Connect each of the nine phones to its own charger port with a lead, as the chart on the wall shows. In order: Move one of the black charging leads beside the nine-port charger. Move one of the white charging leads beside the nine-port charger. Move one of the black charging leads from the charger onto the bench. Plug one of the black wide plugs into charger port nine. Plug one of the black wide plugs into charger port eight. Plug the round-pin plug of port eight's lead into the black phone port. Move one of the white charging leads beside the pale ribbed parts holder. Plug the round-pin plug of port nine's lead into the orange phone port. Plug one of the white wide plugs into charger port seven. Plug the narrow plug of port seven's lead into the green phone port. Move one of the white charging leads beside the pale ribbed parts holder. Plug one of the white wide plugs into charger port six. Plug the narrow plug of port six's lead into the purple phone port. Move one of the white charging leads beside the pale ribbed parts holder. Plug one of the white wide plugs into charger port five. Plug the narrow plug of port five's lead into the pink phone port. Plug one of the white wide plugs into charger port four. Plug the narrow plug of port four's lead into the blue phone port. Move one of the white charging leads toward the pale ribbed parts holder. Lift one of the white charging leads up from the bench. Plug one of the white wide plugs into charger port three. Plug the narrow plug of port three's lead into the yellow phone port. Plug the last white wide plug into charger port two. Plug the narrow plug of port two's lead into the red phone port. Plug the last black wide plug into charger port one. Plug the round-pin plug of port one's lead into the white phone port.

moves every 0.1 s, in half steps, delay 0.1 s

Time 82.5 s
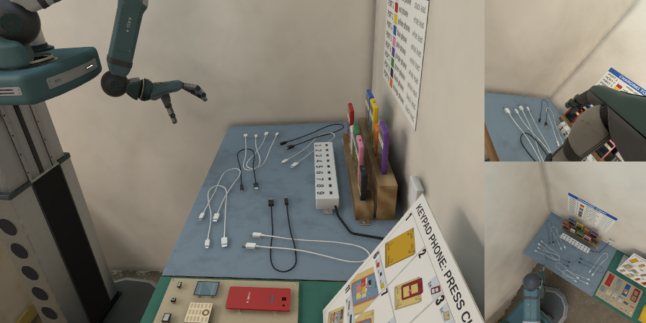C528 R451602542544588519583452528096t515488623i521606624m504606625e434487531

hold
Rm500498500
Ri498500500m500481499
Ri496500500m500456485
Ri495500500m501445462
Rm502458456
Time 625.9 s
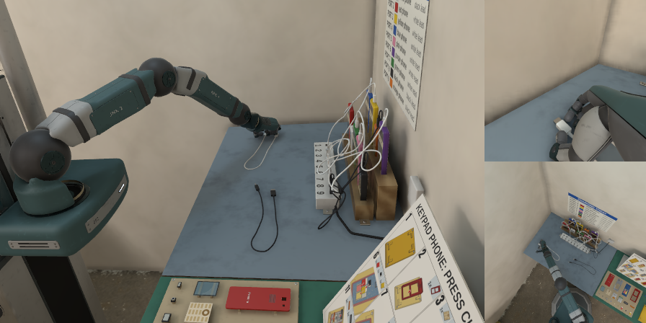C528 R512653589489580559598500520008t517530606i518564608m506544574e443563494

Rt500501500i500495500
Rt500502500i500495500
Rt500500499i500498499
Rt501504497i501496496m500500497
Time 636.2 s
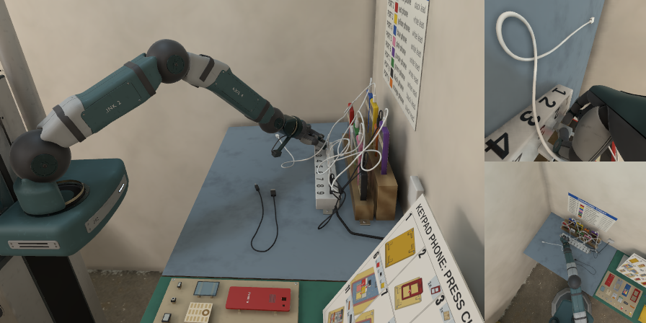C528 R558641528583553483511515598002t517535606i518559609m506545563e456550473

R500500500t500495501i499506499m500500506
R499498502t500495501i499506500m500500502
Rt500496501m500500502
R500496500t500497500i500501500m500500502
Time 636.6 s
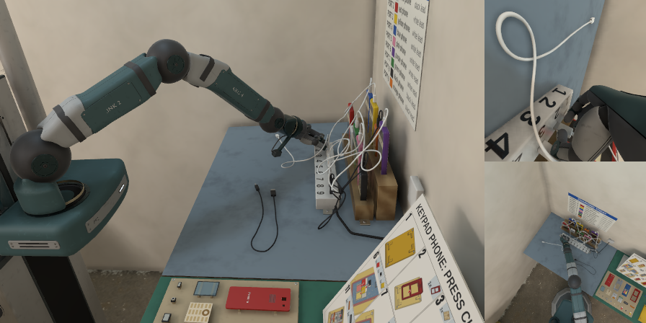C528 R558641528583553483511515598008t518531607i518564608m506544571e456549473

R502490501i500499500
R504480502i500499500m500500502
R505476504
R505476504t500501500
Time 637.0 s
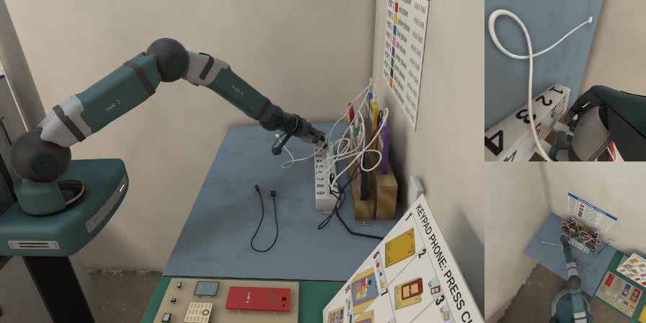C528 R559639528583553483511515598011t518528606i518564608m506544573e456548473

R502486501t500502500
hold
hold
hold
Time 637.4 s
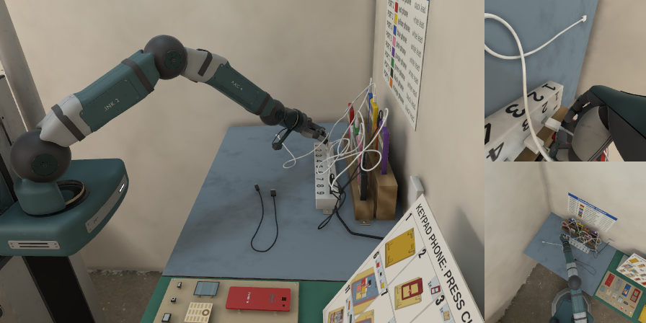C528 R559636529583553483511515598009t518530607i518564608m506544574e455547472

hold
R504498500
R510498497
hold
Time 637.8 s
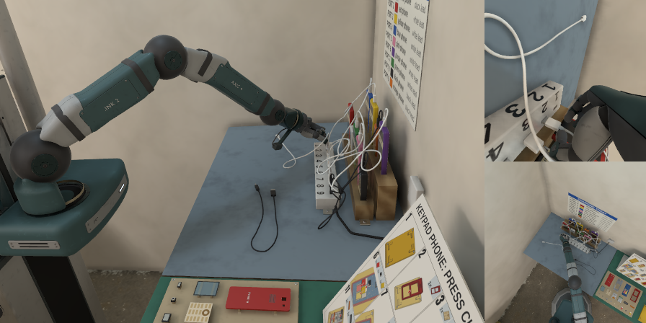C528 R559636529583553483511515598009t518530607i518564608m506544574e456547472

hold
R500500500
hold
Rt499500500
hold
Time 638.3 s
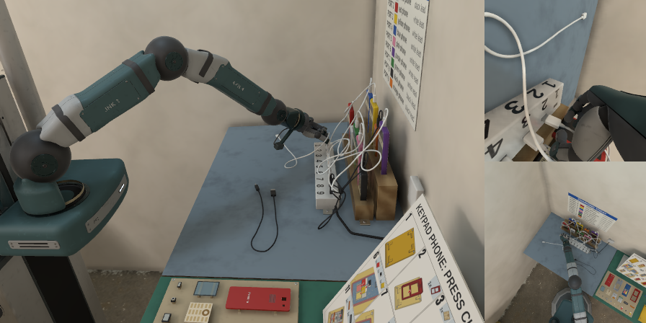C528 R561636528583553482511515598009t518530606i518564608m506544574e456548472

hold
Rt500504500i501495500
Rt500505500
Ri501495500
Ri500495500
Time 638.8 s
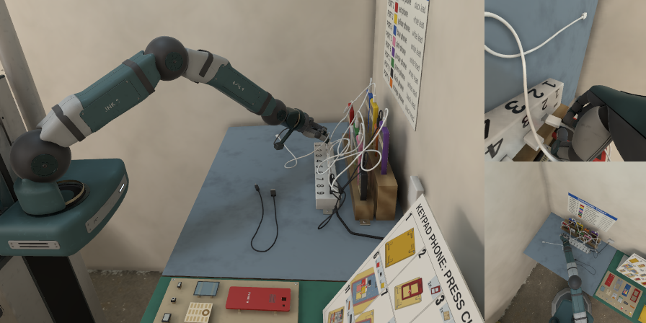C528 R561636528583553482511515598003t518534607i518560608m506544574e456548472

Ri500495500
Rt500497500i500495500
Rt500496500i501495500
Ri501495499
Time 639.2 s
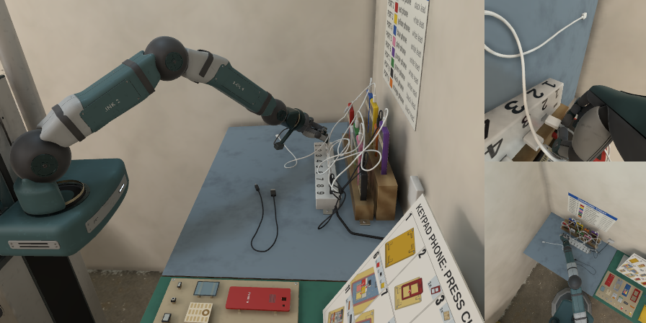C528 R561636528583553482511515598000t518534606i519555608m507544574e456548472

Ri501495499
Rt500502499i500498499
Rt501509497i501494496m500500498
Rt501515493i502489492m500500497
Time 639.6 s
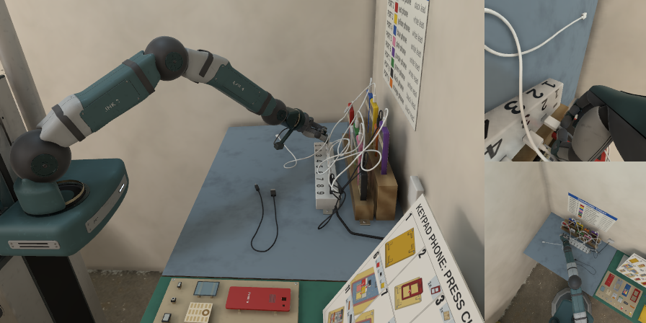C528 R561636528583553482511515598000t518533606i519550607m507544574e456548472

Rt502517491i503486490m500500497
Rt502514493i503487491m500500497
Rt502516491i503485489m500500497
Rt502518489i504483487m500500497
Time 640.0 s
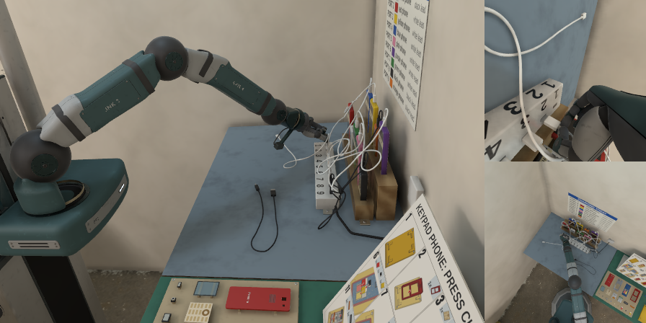C528 R561636529583553483511515598000t518536606i519551608m507544570e456548472

Rt502519488i504482486m500500497
R500502496500500500500m500500497
R499504493t503519488m500500497
R497506490m500500497
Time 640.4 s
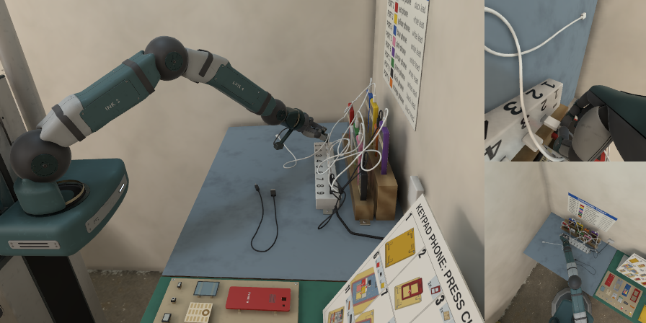C528 R560636529583553483511515598000t517536606i519551608m507544566e456548472

R499510493
R499514493i505481485m500501498
R499520493499500502500
R499524491
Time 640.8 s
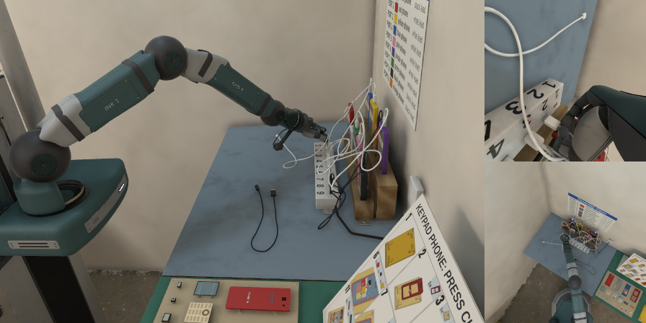C528 R560636528583553483512514598000t518536606i519551609m507545564e456547472

R501530492
R499534491
R501530492
hold
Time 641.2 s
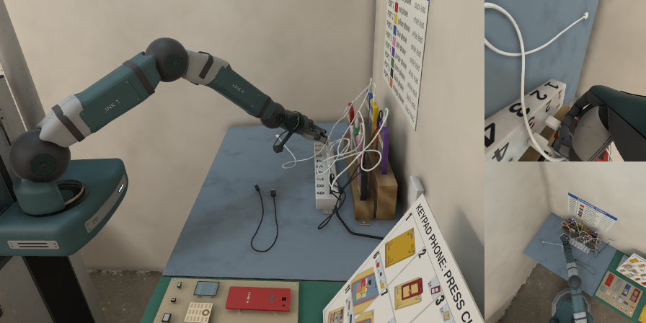C528 R560637528583553483512513598000t517537606i519552609m507545563e456549472

R499528491497500503500
hold
hold
R500510496t503517490i504483487
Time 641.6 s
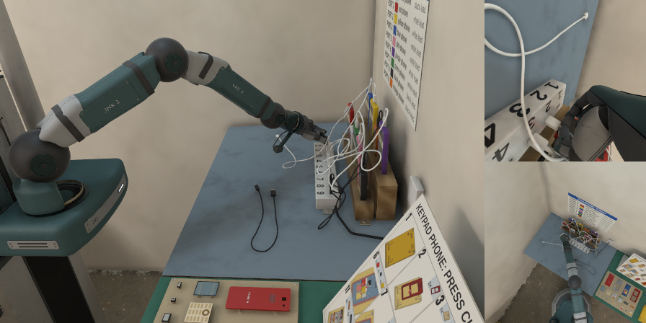C528 R560637528583553483512513598000t517537606i519552609m507545563e456549472

R498496499t502509495i502493493m500500502
R499494502t501500499i500505498m500499506
R497492501t500496501i499509499m500499506
R483488504500498500500i499509500
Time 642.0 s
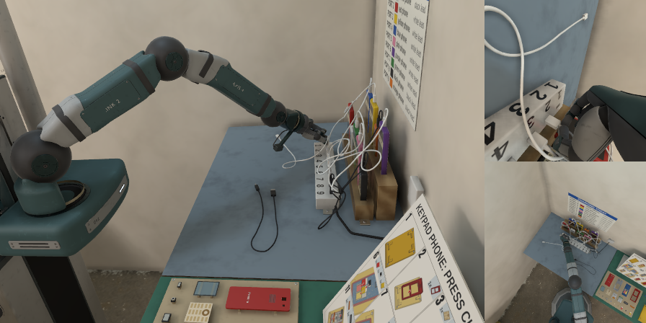C528 R560637528582554482512515598000t518537605i519553607m507544567e456548472

R465486507500496500500t499495501m499500502
R445480512500494500500t500498500i500502500m499500502
R435480516503494503500m500500502
R438486529512502513500t500501500m500500502
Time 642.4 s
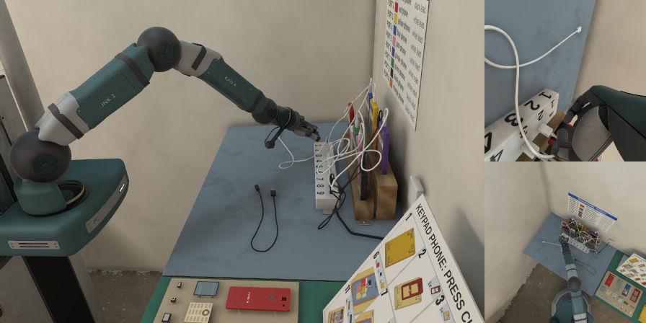C528 R552633530583554485508514599005t517533607i518561608m506544570e453542472

R448498541524514527500m500500502
R460508555532524539500m500500502
R467516560535530547500m500500502
R469518565536534549500
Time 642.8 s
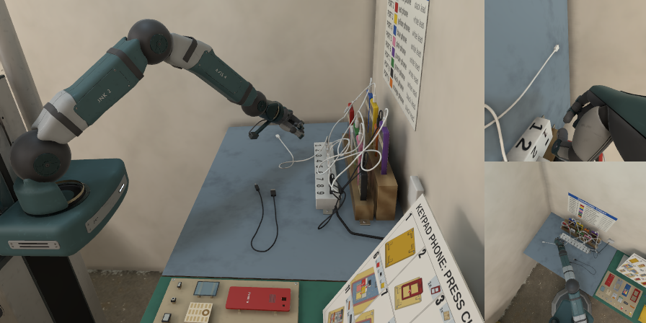C528 R541634539568572488518500598004t517533607i518561608m506544573e448538475

R469520565536538549500m500500501
R466518566534540549500
R467518564532540548500
R466518566530542547500
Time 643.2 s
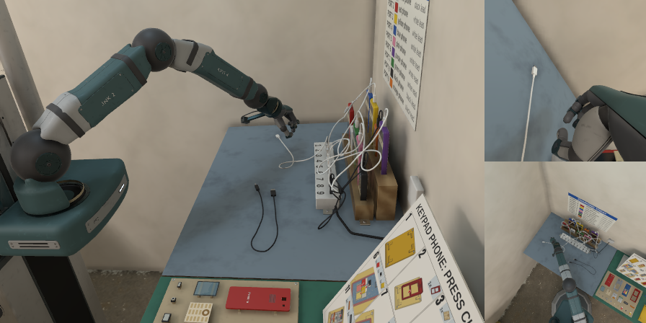C528 R534639552536593494546488588004t517534607i518561608m506544574e448544480

R466518566529544546500
R468518562525544545500
R469518559522542541500
R476514548519536534500
